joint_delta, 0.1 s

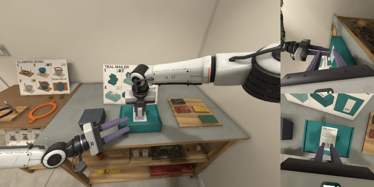R joints 109 -2 -114 74 -75 67 60, 519 64 115, 20 4 -98, 21 -98 0, 24. L joints 70 75 -115 129 90 27 -110, 428 116 130, 65 -75 -10, -21 -4 -98, 50. Torso joints 389. Base. Head 8 36. Camera 156 12 514, 80 11 -58, 13 -99 0

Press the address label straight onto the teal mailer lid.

R506501479529504476520500 L500500500500501500499500 B500500500
